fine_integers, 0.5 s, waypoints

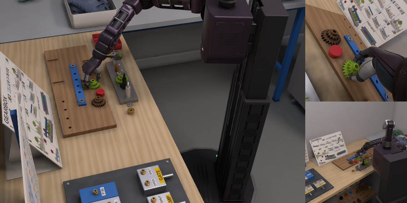R 579 -34 40, 0 0 -100, 77 64 0, 35, tips 12 14 104, 20 62 106, 5 61 105, -9 34 55, -18 33 50. Base. Camera 362 1374 1131, -3 -76 -65, -100 1 3
57855,-3376,4004,13293,28448,14,3454,1234,1438,10443,1996,6170,10550,540,6135,10469,-854,3401,5506,-1813,3269,4955,0,0,0

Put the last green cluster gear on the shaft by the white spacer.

57453,-3571,5404,13916,28177,-19,1677,1361,2885,10219,1894,5423,10446,538,5489,10376,-851,3403,5163,-1806,3327,4682,-21,6,-3
